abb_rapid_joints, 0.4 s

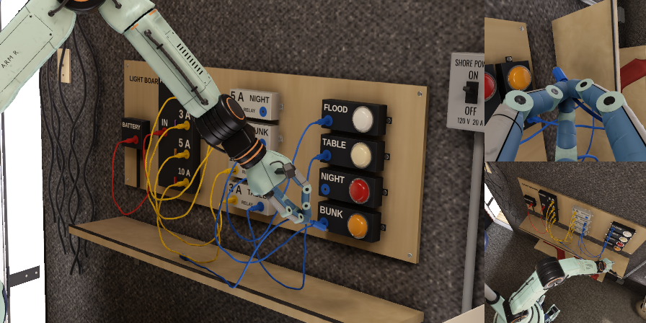R joints 24 26 106 114 6 77, 579 -251 211, 64 -22 -74, -61 44 -66, 0, tips 0 -3 146, 6 4 149, -5 5 149. Torso joints 246. Base. Camera -323 -1474 583, 52 84 -18, 85 -52 2
MoveAbsJ [24.0,25.7,106.0,114.1,6.2,77.4], vmax, fine, tool0;
g_MoveTo 0.0;
Set_thumb [0.0,-2.7,146.0];
Set_index [5.6,4.2,148.5];
Set_middle [-4.8,4.7,148.6];
Set_torso [245.7];
Set_base [0.0,0.0,0.0];

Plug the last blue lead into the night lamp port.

MoveAbsJ [24.1,25.8,106.0,113.7,6.7,77.6], vmax, fine, tool0;
g_MoveTo 34.3;
Set_thumb [0.0,18.2,133.1];
Set_index [-24.4,-13.8,123.6];
Set_middle [25.1,-14.3,123.7];
